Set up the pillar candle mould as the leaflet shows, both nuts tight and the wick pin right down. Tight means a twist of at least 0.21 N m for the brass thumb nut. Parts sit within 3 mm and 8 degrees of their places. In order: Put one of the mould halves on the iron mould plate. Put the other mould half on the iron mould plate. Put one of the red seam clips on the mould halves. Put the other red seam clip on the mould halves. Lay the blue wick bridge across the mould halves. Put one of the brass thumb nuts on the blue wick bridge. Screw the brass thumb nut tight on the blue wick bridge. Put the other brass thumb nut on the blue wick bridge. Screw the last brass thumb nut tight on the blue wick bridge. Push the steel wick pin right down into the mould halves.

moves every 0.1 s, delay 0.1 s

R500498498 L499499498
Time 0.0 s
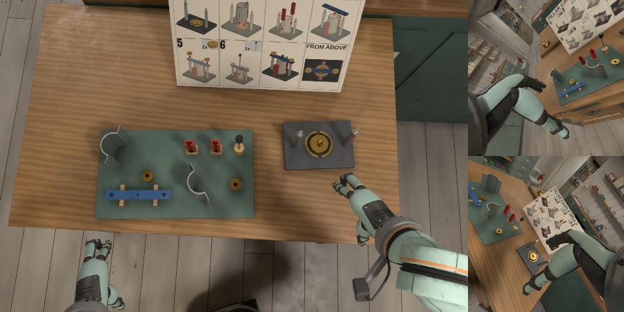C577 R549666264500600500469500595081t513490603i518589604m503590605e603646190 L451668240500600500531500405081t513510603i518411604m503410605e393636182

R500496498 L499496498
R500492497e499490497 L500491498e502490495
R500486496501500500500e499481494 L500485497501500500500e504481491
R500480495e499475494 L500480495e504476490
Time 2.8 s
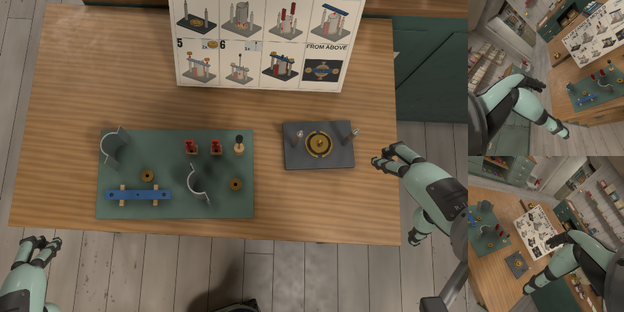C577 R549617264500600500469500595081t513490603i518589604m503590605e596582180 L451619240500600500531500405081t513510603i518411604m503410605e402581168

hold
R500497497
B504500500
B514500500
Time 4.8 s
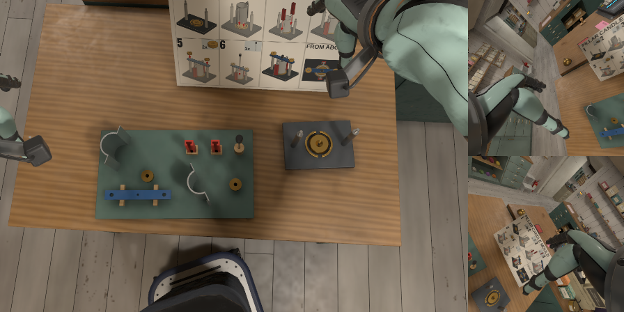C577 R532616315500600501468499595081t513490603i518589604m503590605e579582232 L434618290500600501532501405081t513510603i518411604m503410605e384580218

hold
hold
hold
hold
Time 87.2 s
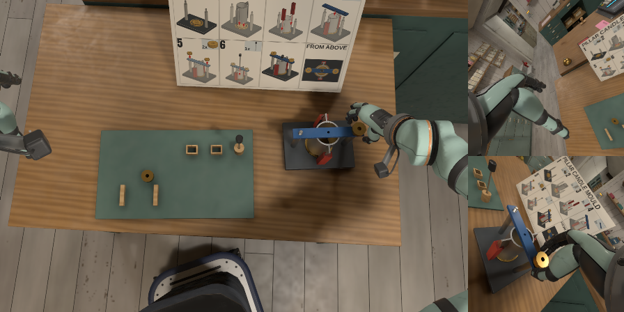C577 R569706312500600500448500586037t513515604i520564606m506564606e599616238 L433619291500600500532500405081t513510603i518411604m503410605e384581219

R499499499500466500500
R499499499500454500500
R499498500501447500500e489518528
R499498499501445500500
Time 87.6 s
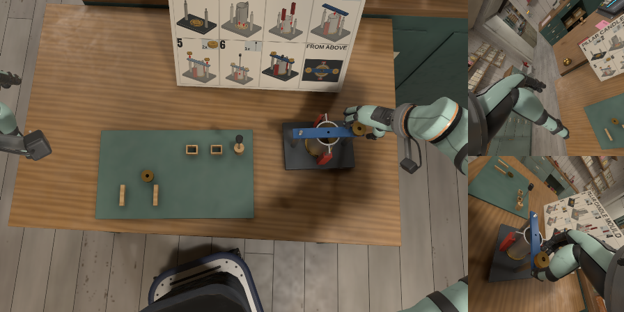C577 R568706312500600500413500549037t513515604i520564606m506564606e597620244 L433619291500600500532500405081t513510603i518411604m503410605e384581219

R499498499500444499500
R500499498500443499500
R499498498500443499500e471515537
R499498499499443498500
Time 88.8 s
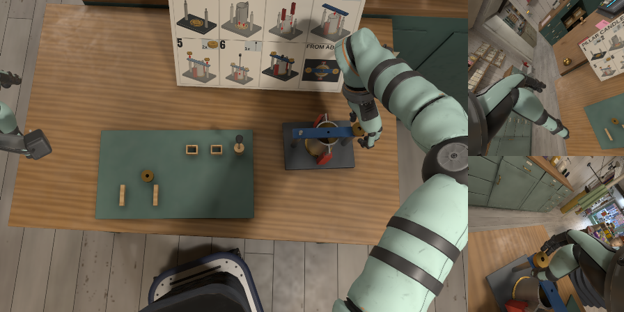C577 R568706312498600500549501413037t513515604i520564606m506564606e573624272 L433619291500600500532500405081t513510603i518411604m503410605e384581218

R500498499501443499500
R500498499501444499500
R500498499500444499500
R499498499500444500500
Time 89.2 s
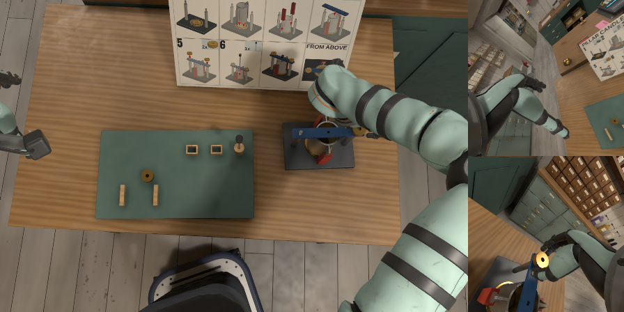C577 R569705312500600500598500482037t513515604i520564606m506564606e578617267 L433619291500600500532500405081t513510603i518411604m503410605e384581219

R499498499500444501500
R500499498501444501500
R500499498501444501500
R500498498501445500500t500501500i500498500m500498500
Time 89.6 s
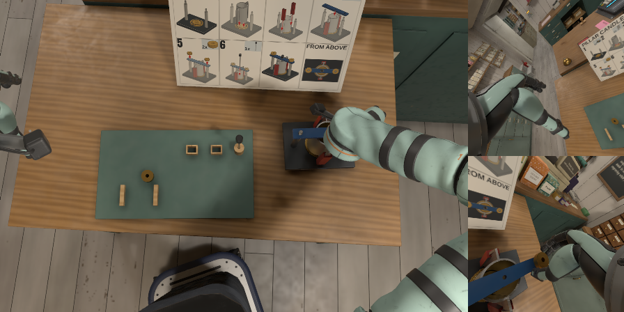C577 R568706312500600499577501564037t513515604i520564606m506564606e589614254 L433619291500600500532500405081t513510603i518411604m503410605e384581219

R500498498501451500500t500505500i500494500m500494500
R501498499501461501500i500494500
R501497500501476501500t500505500i500495500m500495500
R501498500500492501500t500504500m500500499
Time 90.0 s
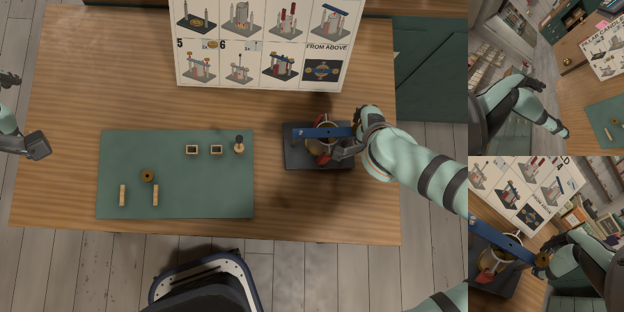C577 R568706312501600500509500600028t513518604i520559606m506559606e597614240 L433619291500600500532500405081t513510603i518411604m503410605e384581219

Ri499497499m500497498
R500498498500503501500t500506498i499496498m500496498
R500498498500512500500t501510497i499494498m500494498
R500498499500523500500
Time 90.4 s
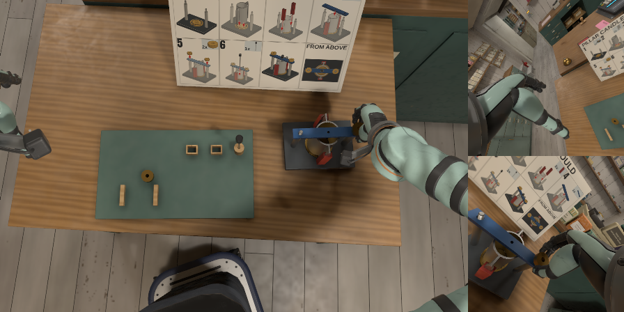C577 R568706312500600500507500600025t513520604i520558605m506558605e597614240 L433619291500600500532500405081t513510603i518411604m503410605e384581219

R500498499500537500500t501510498i499493499m499493499
R499498499500549500500t501511498
R499498499500555500500
R500498499500556499500m500494498
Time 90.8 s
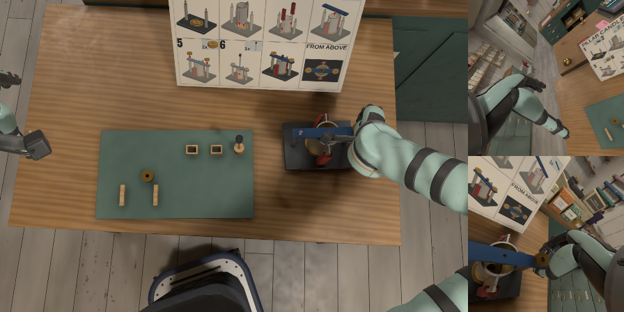C577 R568706312499600500557501582023t513521604i520557605m505557605e594615248 L433619291500600500532500405081t513510603i518411604m503410605e384581219

R500498498499557499500t500510498i499495499m500495498
R499498498499557499500t500508498i499496499m500497499
R499498498500557499500t500507498i499497499m500498499
R499498498500557499500t500506499m500498499
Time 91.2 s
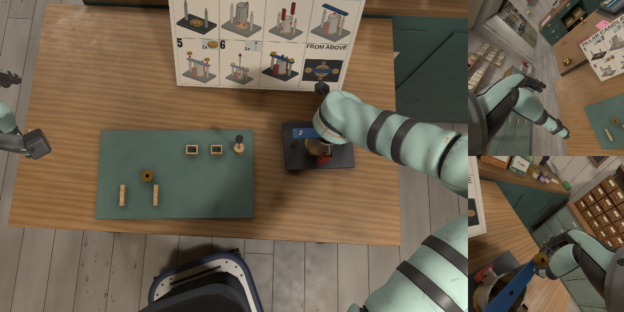C577 R569706312499600500599501510024t513520604i520556605m505556605e583618263 L433619291500600500532500405081t513510603i518411604m503410605e384581219

R499498498499556500500i500497499
R499498498500556500500t501510498i500496499m500496499
R499498498500556500500t501512497i499495499
R499498498500555500500t501511497i499495499
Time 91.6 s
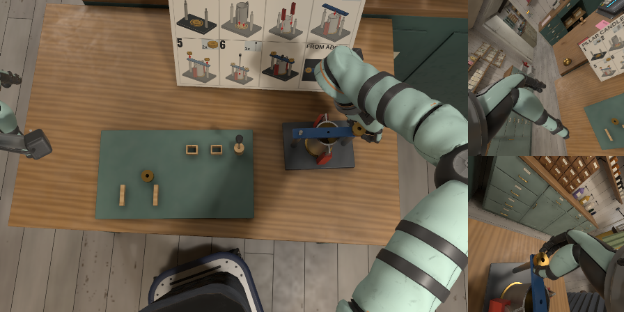C577 R569706312500600500571500430024t512520604i520557605m505557605e576624270 L433619291500600500532500405081t513510603i518411604m503410605e384581218

R499498498500555500500t501511497i499494499m500494498
R499498498500555500500t501510498
R499498498500555500500
R500498498501556500500t501509498m500495498e517507487
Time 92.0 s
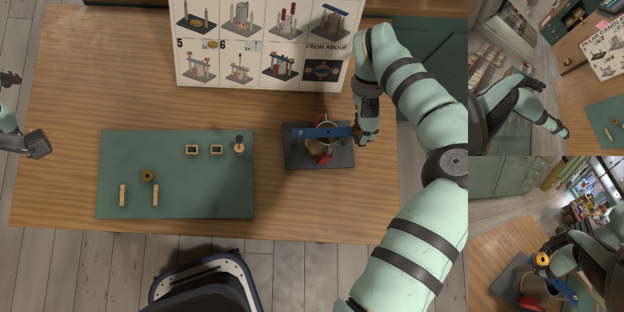C577 R568706312500600500493500400023t513521604i520557605m506556605e576631271 L433619291500600500532500405081t513510603i518411604m503410605e384581218

R500498498501556500500i499495499m500496499
R499498499500556500500t501508499i499496499
R500498499500556500500
R500498498501556500500t501507499
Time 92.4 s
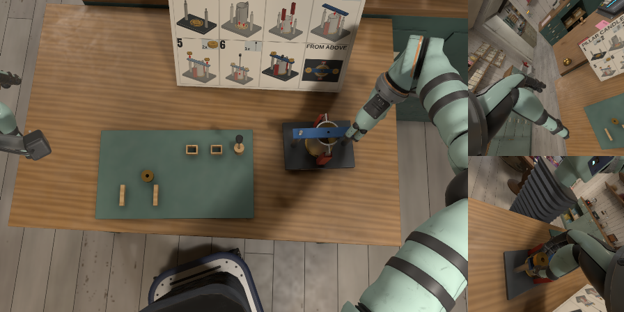C577 R568706312500600499420500440024t512520604i520556606m506556605e585632263 L433619291500600500532500405081t513510603i518411604m503410605e384581218

R500498498501556500500t501506499i499496499m499497499
R500498498501556501500t501504499i499497499
R500498498501556500500t501503499m500498499
R500498498501556499500
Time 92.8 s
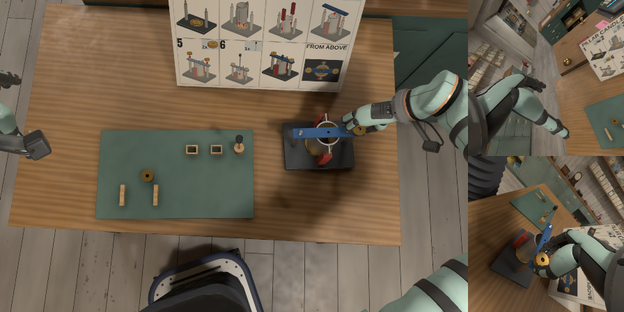C577 R568706312500600499402500522024t512520605i520557605m505557605e596625248 L433619291500600500532500405081t513510603i518411604m503410605e384581218

R500498498501547500500t501506499m500497499
R500498498502533500500t501510498i499494499m500494498
R500498498502524499500
R499497498501515500500t500503499i500498499m500498499
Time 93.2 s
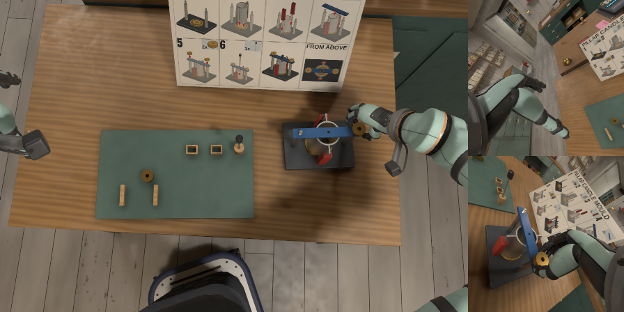C577 R569706312500600499440501580024t513521604i520558605m506557605e599617239 L433619291500600500532500405081t513510603i518411604m503410605e384581219

R498497498501507501500t500499500i500501500m500501500
Rt500498500m500502500
Rt500498500i500502500m500502500
R499498498500500499500t500497500i500503500m500503500
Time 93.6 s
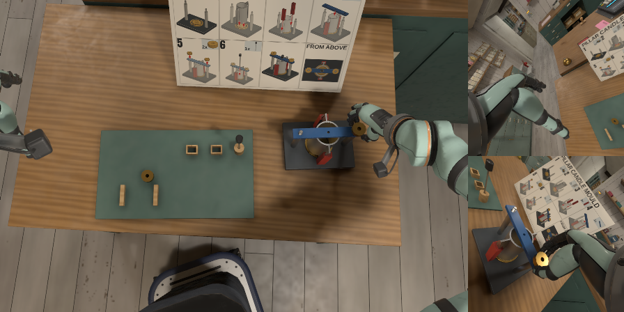C577 R569706312499600500453500588027t513519604i520559606m506559605e599616238 L433619291500600500532500405081t513510603i518411604m503410605e384581219

Rt500496500i500504500m500504500
Ri500504500m500504500
hold
R499498499500499500500
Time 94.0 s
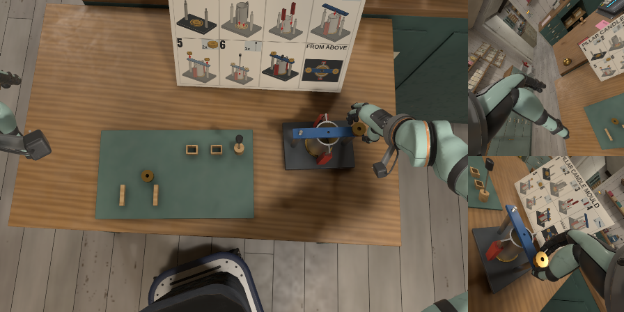C577 R569705312500600500453500588035t512515604i520563606m506563605e599616238 L433619291500600500532500405081t513510603i518411604m503410605e384581219

R499499498500492500500
R500500498500483500500
R499499499500477500500
R499498499500466500500
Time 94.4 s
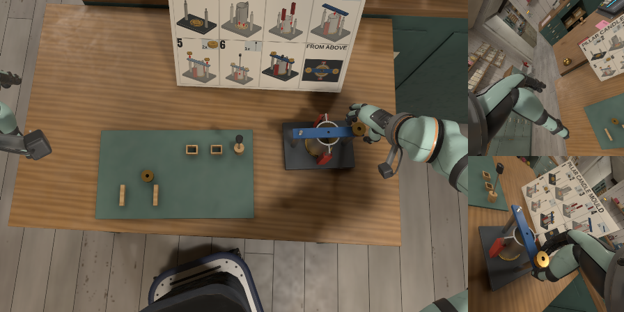C577 R569706312500600499442500582036t512515604i520564606m506564605e599617239 L433619291500600500532500405081t513510603i518411604m503410605e384581219

R499498499501454500500
R499498500501448500500e490520527
R499498500500445500500
R499498499500443500500
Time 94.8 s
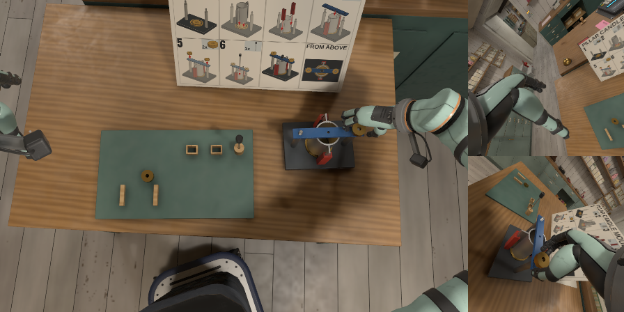C577 R569706312500600500405500531036t513515604i520564606m506564605e597623246 L433619291500600500532500405081t513510603i518411604m503410605e384581219

R500499498500443499500
R499498498500444499500
R499498499500444498500
R500498499500443498500
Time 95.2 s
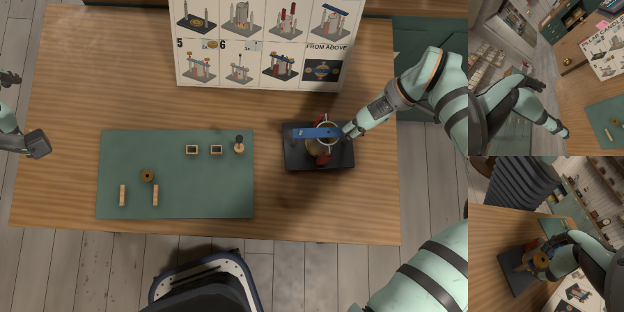C577 R568706312498600501415499448036t513515604i520564606m506564605e588632260 L433619291500600500532500405081t513510603i518411604m503410605e384581218

R500498499500443498500e471497525
R500498499500444498500
R500498498500443497500
R500498498501443497500
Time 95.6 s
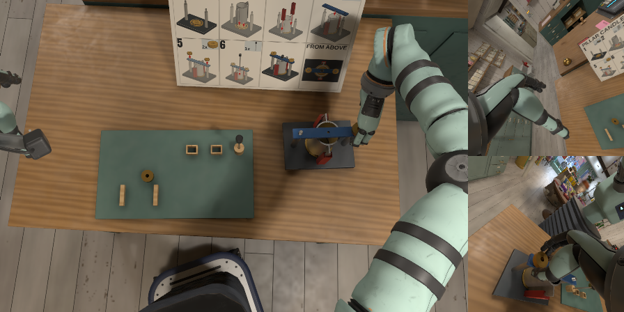C577 R568706312498600500483500401036t513515604i520564606m506564605e577631271 L433619291500600500532500405081t513510603i518411604m503410605e384580218

R501498499501443498500
R501498499500443499500
R500498499500443499500
R500498499501443499500
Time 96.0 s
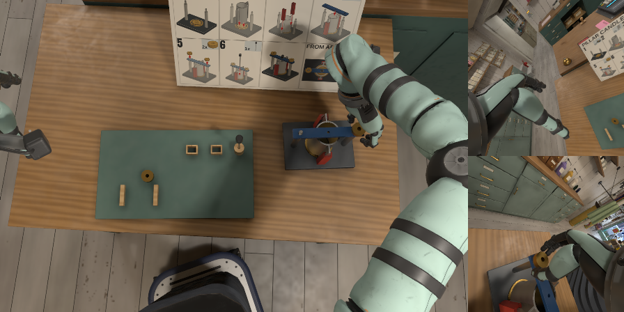C577 R568706312499600500565500424036t513515604i520564606m506564605e575624271 L433619291500600500532500405081t513510603i518411604m503410605e384580218

R500498499501444500500
R499498499501445500500
R499498499501445500500
R499498499500445500500
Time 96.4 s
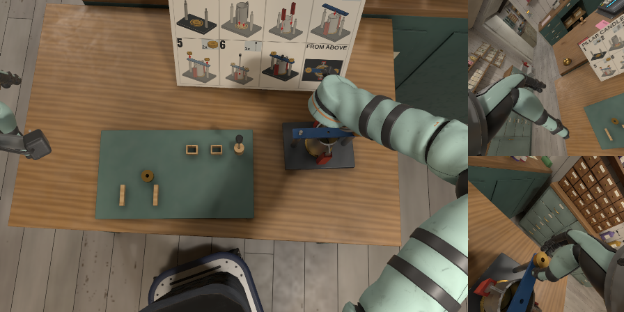C577 R568706312500600500599500512036t513515604i520564606m506564605e584617261 L433619291500600500532500405081t513510603i518411604m503410605e384580219

R500498498500444500500
R500498498501444500500
R500498499501445501500t500501500i500498500m500498500
R500498499500452501500t500505500i500494500m500495500
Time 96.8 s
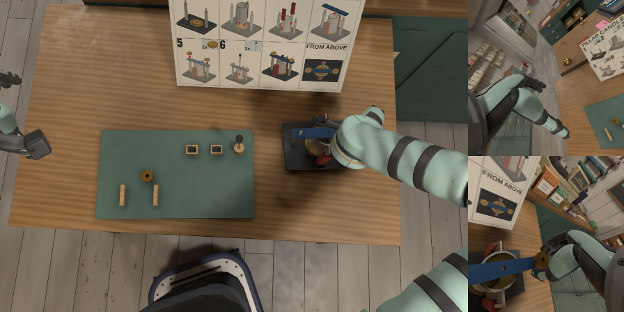C577 R568706312501600500564500577036t513515604i520564606m506564605e593616250 L433619291500600500532500405081t513510603i518411604m503410605e384580219

R501497499501461501500m500495500
R501497499501476501500t500504500i500495500m500495500
Ri500499500m500499500
R501498500500501501500t500503500i499497499m499498499
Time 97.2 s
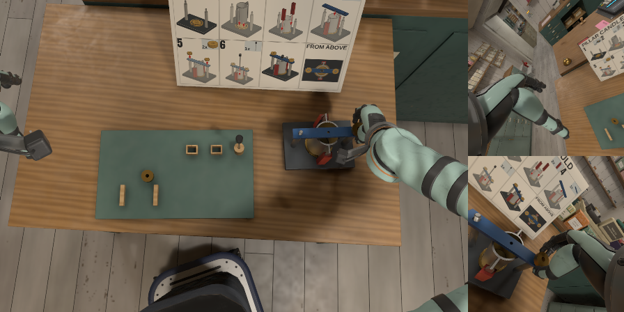C577 R568706312501600500510500600027t513519604i520559606m506559606e597615241 L433619291500600500532500405081t513510603i518411604m503410605e384581219

R500498499500503501500t501507498i499495498m499496498
R500498499500511500500t501512497i499493498m500494498
R500498499500523500500
R500498499500537500500m500494498e489501521
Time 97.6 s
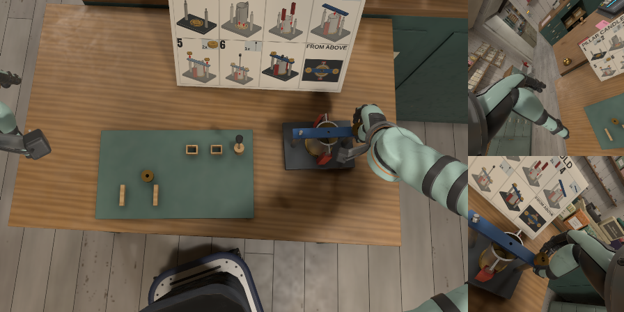C577 R568706312500600500517500599024t513521604i520557605m505558605e597615241 L433619291500600500532500405081t513510603i518411604m503410605e384581219

R500498499500549500500t500507499i499496500m500496499
R500498499500555499500t500508498i499495499
R500498499500556499500t501511498m499495499
R500498498500556499500t501512497i499495498
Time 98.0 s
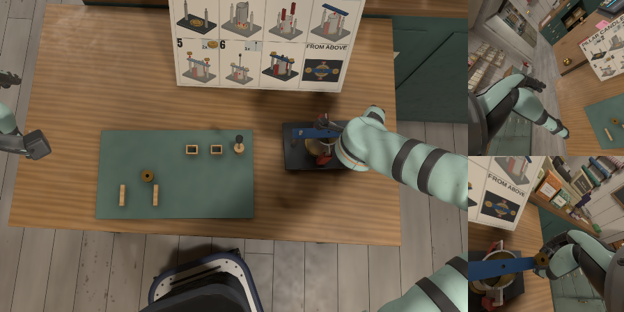C577 R568706312499600500582501557024t512520604i520556605m506557605e588617256 L433619291500600500532500405081t513510603i518411604m503410605e384581219

R500498498499556499500t502513497i499495499m499495498
R500498498499556500500t501514497i499494499m500494498
R499498498500556500500
R499498498500556499500t501513497
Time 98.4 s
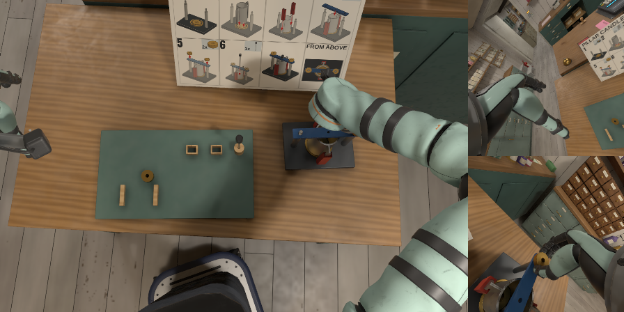C577 R569706312499600500599501485023t512520604i520556605m505557605e581619266 L433619291500600500532500405081t513510603i518411604m503410605e384581219

R499498498499555499500t501511498i500495499
R499498498500555500500t501509498i500496499m500496499
R499498498500555500500t501508498i500497499
R499498498500555500500t501506499m500497499
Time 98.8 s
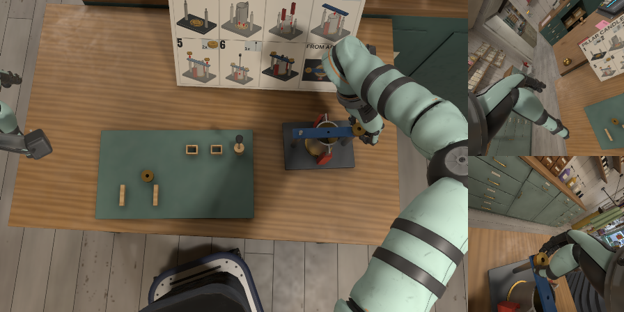C577 R569706312500600500543500410024t512520604i521556605m506557605e575628272 L433619291500600500532500405081t513510603i518411604m503410605e384581218

R499498498501555500500i499498500
R499498498501555500500t501507499i499497500
R500498498500555500500e516507487
R499498498500555500500t500506499
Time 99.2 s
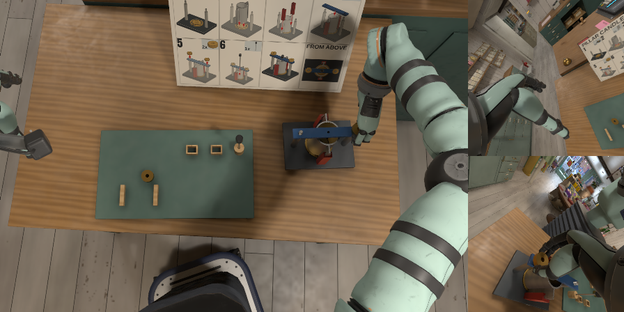C577 R568706312500600500470500405024t513520604i520557606m506558605e578632270 L433619291500600500532500405081t513510603i518411604m503410605e384581218

R499498498500555500500t501505499i499498499
R500498498501555501500t501504499m499498499
R500498499501556501500t501503499i500499499
R499498499501556500500t501505499i500498500
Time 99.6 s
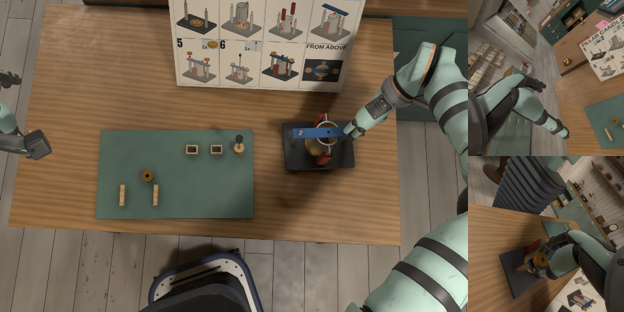C577 R568706312500600499409500460025t513520604i520557605m505558605e589631259 L433619291500600500532500405081t513510603i518411604m503410605e384581218

R499498499501556500500t501509498i499495499m500495499
R499498498501556500500t501514496i499493498m500493498
R500498497501555500500t501513497
R500498497501546500500m500495498
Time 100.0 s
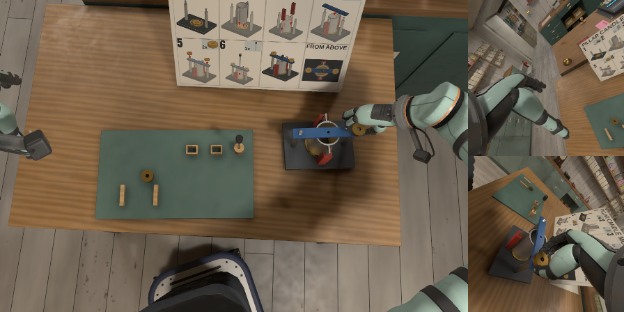C577 R568706312500600499410501544023t512521604i520556605m505556605e597622244 L433619291500600500532500405081t513510603i518411604m503410605e384581219

R499498498501533500500t502511498
R499498498501525500500t502508498i499495499m500496499
R499497498501516500500t501504499i500498500m500498500
R498497498501507500500t499500500i500501500m500501500
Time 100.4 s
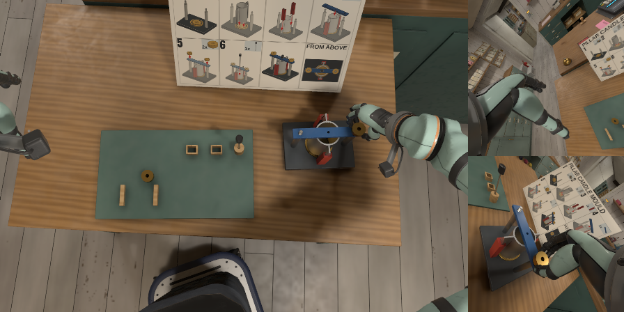C577 R569706312500600499448501585023t512521604i521557605m505557605e599617239 L433619291500600500532500405081t513510603i518411604m503410605e384581219

Rt500499500i500501500m500501500
Rt500498500i500502500m500502500
Rt500498500i500502500m500502500
Rt500496500i500505500m500505500
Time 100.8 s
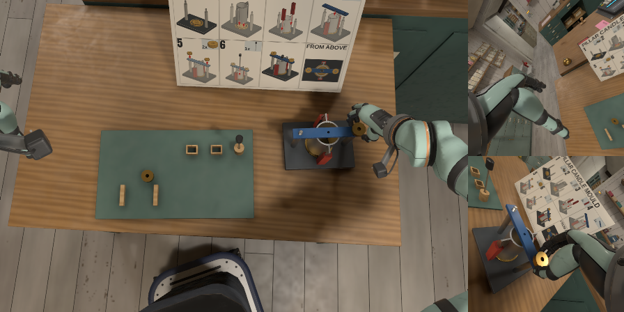C577 R569706312500600500453500588028t512519604i521559606m505560605e599616238 L433619291500600500532500405081t513510603i518411604m503410605e384581219

Ri499504500
Rt501497500
hold
R500499499500492500500
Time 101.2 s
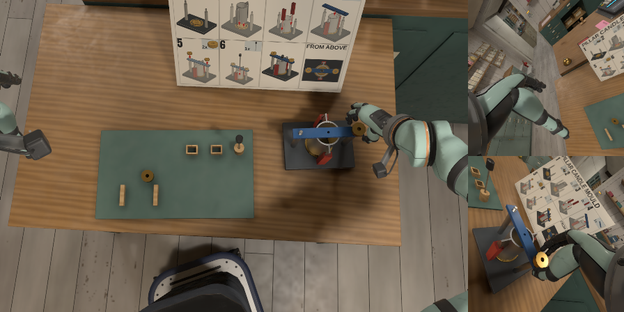C577 R568706312500600500453500588035t512516604i520563606m505564605e599616238 L433619291500600500532500405081t513510603i518411604m503410605e384581219

R500500499500482500500
R499499499500477500500
R499499499500466500500
R499498499500455500500
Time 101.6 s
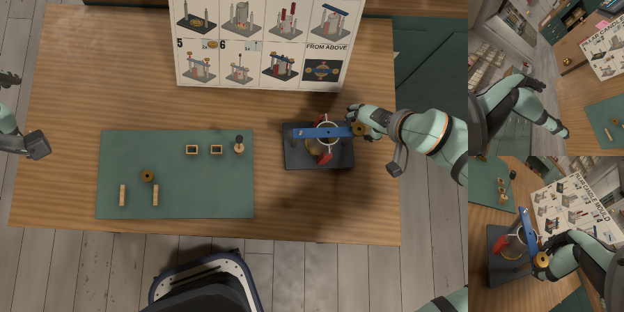C577 R569706312500600499430501571036t513515604i520563606m505564605e599618240 L433619291500600500532500405081t513510603i518411604m503410605e384581219

R498498499501448500500e490519527
R499499499501444500500
R499498499500443500500
R500499499499443499500
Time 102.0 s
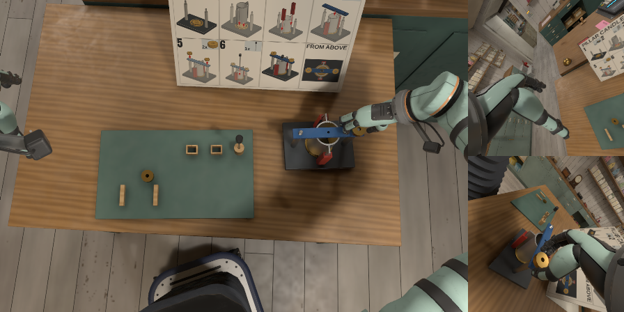C577 R568706312499600501400499499036t513515604i520563606m505564605e595626250 L433619291500600500532500405081t513510603i518411604m503410605e384581219

R500498499500443498500
R499498498500443498500
R499498498500443498500
R500498499500443498500
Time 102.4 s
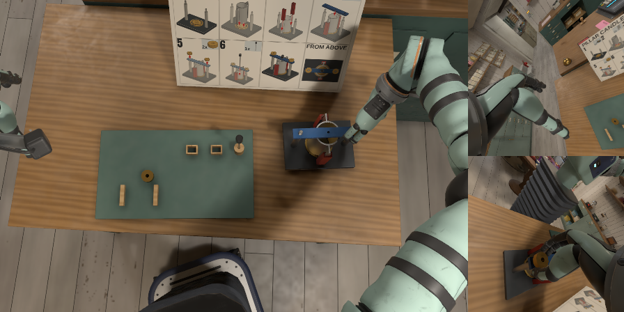C577 R568706312498600501436500423036t513515604i520563606m505564605e584633264 L433619291500600500532500405081t513510603i518411604m503410605e384581218

R500498499500443498500
R500498499500443498500
R501498498500443498500
R501498498501442498500
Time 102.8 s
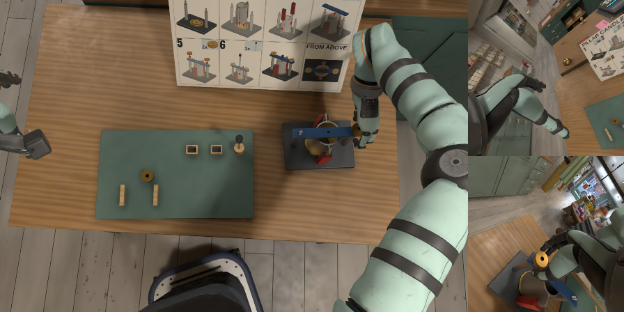C577 R568706312498600500528500404036t513515604i520563606m505564605e575629272 L433619291500600500532500405081t513510603i518411604m503410605e384580218

R501498499501442498500
R500498499501443498500e503482495
R500498499501444499500
R500497499500444500500
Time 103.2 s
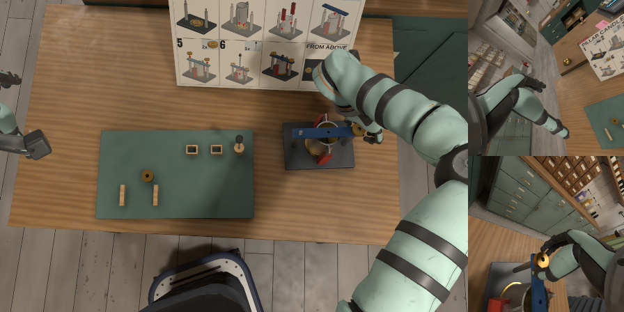C577 R568706312500600500587500451036t513515604i520563606m505564605e576623270 L433619291500600500532500405081t513510603i518411604m503410605e384581218

R499498499500444500500
R499498499501444500500
R500498499501445500500
R500498499501445500500
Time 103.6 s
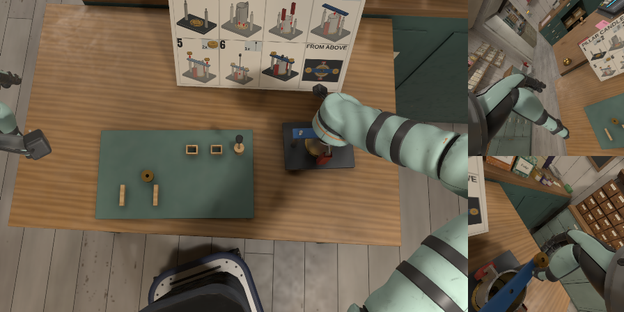C577 R568706312500600500594500535036t513515604i520563606m505564605e584617261 L433619291500600500532500405081t513510603i518411604m503410605e384581219

R500498498500444500500
R500498498500444501500t500501500i500498500m500498500
R500498499501451501500t500505500i500494500m500495500
R501498499501461501500m500495500
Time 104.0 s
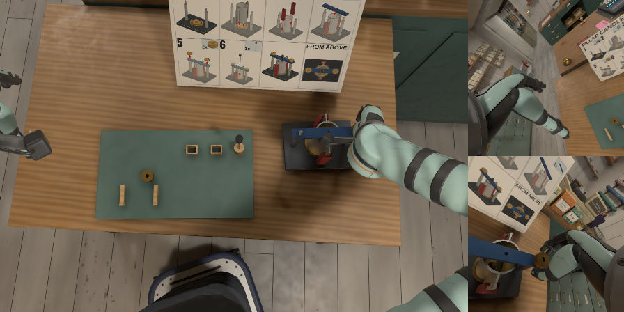C577 R568706312501600500528500596032t513517604i520561606m505562605e596615243 L433619291500600500532500405081t513510603i518411604m503410605e384581219

R501498499501477501500t500504500i500495500m500495500
Rt501500500i500499500m500499500
R500498500500500501500t500503499i499497499m500498499
R500498499500502501500t501509498i499495498m500496498
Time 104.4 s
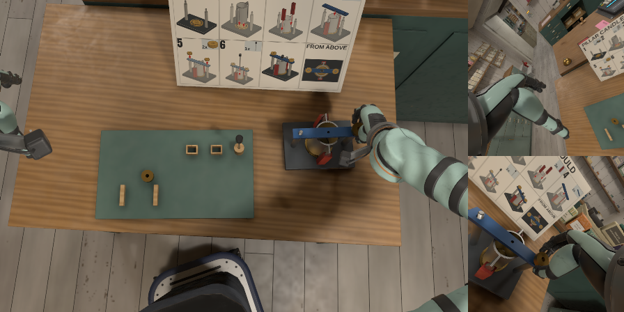C577 R568706312500600500507500600026t513519604i520558606m505559606e598615240 L433619291500600500532500405081t513510603i518411604m503410605e384581219

R500498499500511500500t501512497i499494498m500495498
R500498499500523500500
R500498499500537500500t501511498i499493499m500494499e490501521
R500498499500549500500
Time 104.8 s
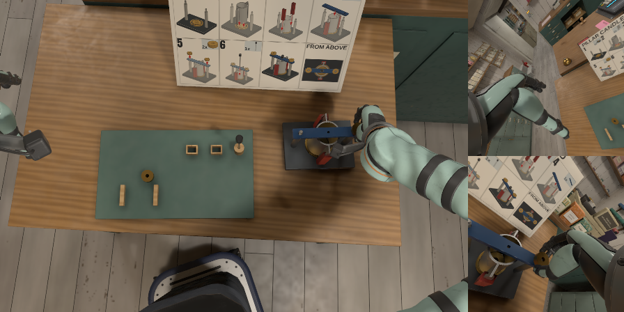C577 R568706312499600500532500595023t513521604i520557605m505558605e597615242 L433619291500600500532500405081t513510603i518411604m503410605e384581219

R500498499500555499500
R499498499499557499500m500496498e474504538
R499498499500557499500t501510498i499495499
R500498498500557499500t501508498i499496499m500497499
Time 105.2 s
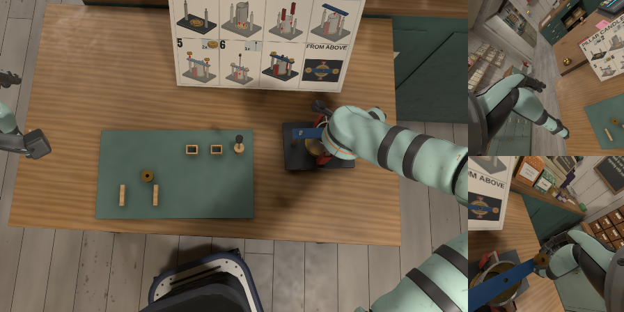C577 R568706312499600500591501540023t512521604i520556605m505557605e588617256 L433619291500600500532500405081t513510603i518411604m503410605e384581219

R500498498499557500500t501507498i499497499m500498499
R499498498499557500500
R499498498500556499500t501508498
R499497498500555499500t502511498i499495499m500496499
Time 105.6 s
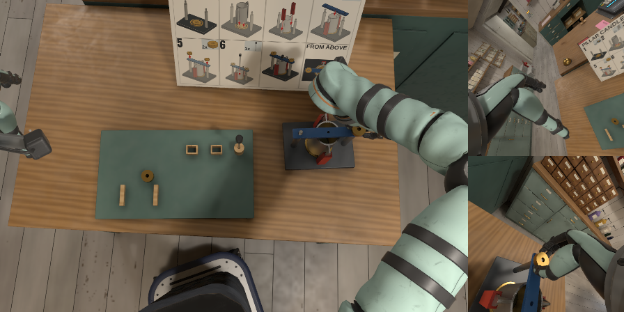C577 R568706312500600500584500446024t512521604i520557605m505557605e577622269 L433619291500600500532500405081t513510603i518411604m503410605e384580218

R499497498500556500500t502512497i499494498m500495498
R499498498500556500500
R499498498500555500500t501513497i499492498m500494498
R499497498500555500500
